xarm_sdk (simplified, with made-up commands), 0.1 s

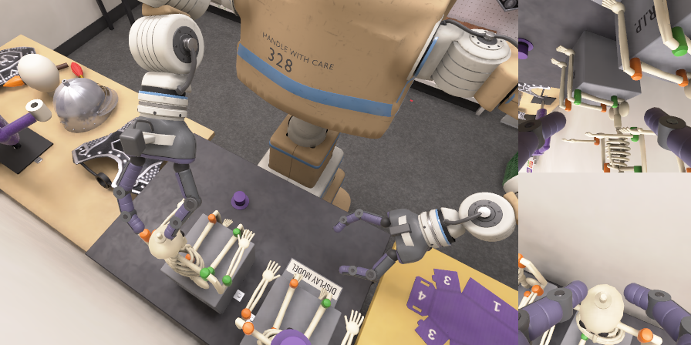R 557 -6 435, 69 27 -67, 36 -93 0, 29, tips 0 -22 146, 0 24 146. L 377 241 251, 41 -65 -64, 85 53 0, 64, tips 0 41 146, 0 -40 146. Base. Camera 610 195 832, -43 -27 -86, -52 85 0
right.set_servo_cartesian([556.6, -5.7, 434.5, -179.9, -48.0, 21.0])
right.set_gripper_position(198)
right.move_thumb(0.0, -22.3, 146.1)
right.move_index(0.0, 23.6, 146.3)
left.set_servo_cartesian([377.2, 240.5, 251.0, -179.9, 50.3, 121.9])
left.set_gripper_position(432)
left.move_thumb(0.0, 40.8, 145.7)
left.move_index(0.0, -39.9, 146.1)
base.move(0.0, 0.0, 0.0)

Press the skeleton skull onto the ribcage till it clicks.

right.set_servo_cartesian([556.9, -5.8, 433.2, -179.9, -48.0, 21.1])
right.set_gripper_position(146)
right.move_thumb(0.0, -17.3, 146.1)
right.move_index(0.0, 19.6, 146.3)
left.set_servo_cartesian([377.2, 240.4, 251.0, -179.9, 50.3, 121.9])
left.set_gripper_position(434)
left.move_thumb(0.0, 41.4, 145.7)
left.move_index(0.0, -40.6, 146.1)
